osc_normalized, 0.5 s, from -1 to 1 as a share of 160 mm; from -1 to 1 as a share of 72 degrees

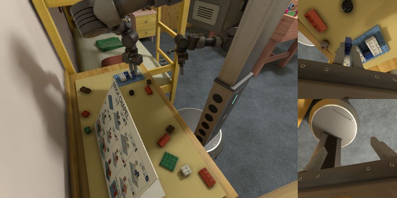R 231 16 21, -11 -14 -98, 67 -74 3, 110. L 312 380 112, 0 0 -100, 89 46 0, 14. Base. Camera -339 788 665, 54 -43 -72, -64 -77 -1

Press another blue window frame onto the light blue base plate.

[0.000, 0.000, 0.000, 0.000, 0.000, 0.000, -1.00, 0.260, 0.034, 0.018, 0.000, -0.003, -0.417, 0.99, 0.000, 0.000, 0.000]
